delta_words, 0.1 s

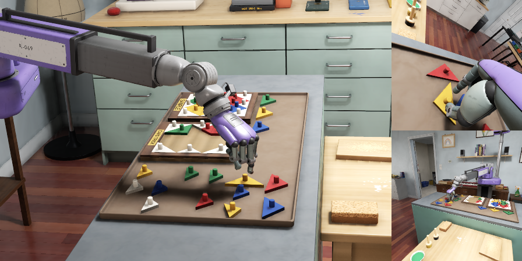R 72 639 1370, 0 100 0, 71 0 -70, 7, tips 15 29 122, 15 66 123, 6 36 86, -8 31 78, -18 32 70. Base. Camera 688, -2 37 93, 100 6 0

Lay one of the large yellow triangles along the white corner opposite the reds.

R down 13 close 6t500503500i501496499m500500500r500499499l500500500 B500500500
